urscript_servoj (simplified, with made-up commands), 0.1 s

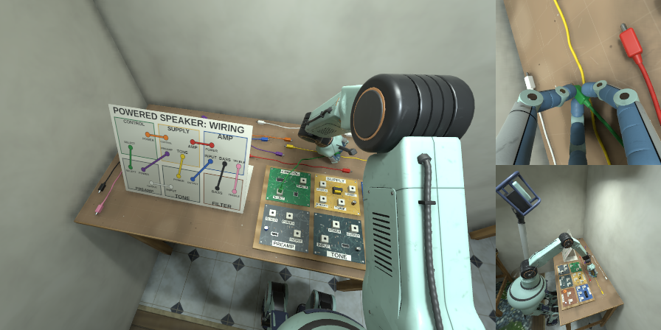R joints -12 45 93 -69 43 -52, 582 -21 16, 32 -55 -77, -39 66 -64, 10, tips 0 -11 145, 13 6 145, -12 5 145. Torso joints 243. Base. Camera 42 224 677, 53 11 -84, 20 -98 0
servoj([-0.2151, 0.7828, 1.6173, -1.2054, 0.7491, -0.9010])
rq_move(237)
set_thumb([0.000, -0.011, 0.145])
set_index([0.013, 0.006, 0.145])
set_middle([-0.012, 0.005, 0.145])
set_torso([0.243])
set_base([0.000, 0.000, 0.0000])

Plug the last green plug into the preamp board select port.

servoj([-0.2141, 0.7854, 1.6147, -1.2057, 0.7477, -0.9022])
rq_move(255)
set_thumb([0.000, -0.007, 0.143])
set_index([0.005, 0.003, 0.142])
set_middle([-0.004, 0.003, 0.142])
set_base([0.000, 0.000, -0.0001])
